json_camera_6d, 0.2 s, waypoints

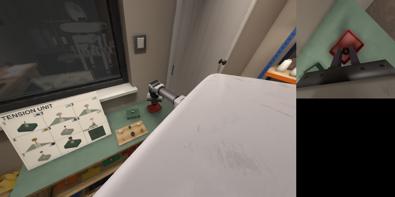R 54 45 823, 5 56 83, 99 8 -11, 24. Base. Camera 608, 0 -78 -62
{"arm": {"position": [0.054, 0.045, 0.823], "rotation": [0.132, -0.827, 0.546, 0.990, 0.084, -0.112], "gripper": 0.024}, "base": [0.000, 0.000, 0.000]}

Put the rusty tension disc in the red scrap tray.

{"arm": {"position": [0.054, 0.044, 0.823], "rotation": [0.130, -0.828, 0.545, 0.990, 0.082, -0.111], "gripper": 0.020}, "base": [0.000, 0.000, 0.000]}
